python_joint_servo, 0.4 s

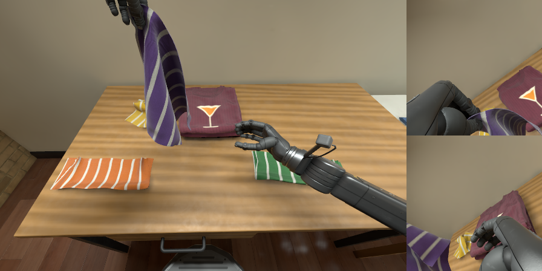R joints 22 64 -41 128 5 -8 139, 441 -109 1000, 14 98 -12, 99 -14 0, 53, tips 15 13 124, 21 81 125, 4 81 126, -13 81 122, -27 82 109. L joints 116 30 -60 101 72 -110 63, 480 114 1283, 15 0 -99, -99 -1 -15, 0, tips 14 -42 125, 23 -51 126, 3 -47 125, -12 -47 122, -28 -49 110. Torso joints 286. Base. Head 0 46. Camera 120 -1 1374, 65 0 -76, 0 -100 0
right.servo_j([0.377, 1.119, -0.724, 2.231, 0.094, -0.143, 2.418])
right.gripper.move(0.053)
right.move_thumb(0.015, 0.013, 0.124)
right.move_index(0.021, 0.081, 0.125)
right.move_middle(0.004, 0.081, 0.126)
right.move_ring(-0.013, 0.081, 0.122)
right.move_little(-0.027, 0.082, 0.109)
left.servo_j([2.023, 0.530, -1.055, 1.765, 1.261, -1.922, 1.092])
left.gripper.move(0.000)
left.move_thumb(0.014, -0.042, 0.125)
left.move_index(0.023, -0.051, 0.126)
left.move_middle(0.003, -0.047, 0.125)
left.move_ring(-0.012, -0.047, 0.122)
left.move_little(-0.028, -0.049, 0.110)
torso.move(0.286)
base.move(0.000, 0.000, 0.000)
head.move(0.000, 0.799)

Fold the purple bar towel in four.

right.gripper.move(0.052)
right.move_ring(-0.012, 0.082, 0.122)
right.move_little(-0.028, 0.082, 0.109)
left.move_thumb(0.018, -0.072, 0.110)
left.move_index(0.019, -0.033, 0.118)
left.move_middle(0.005, -0.039, 0.121)
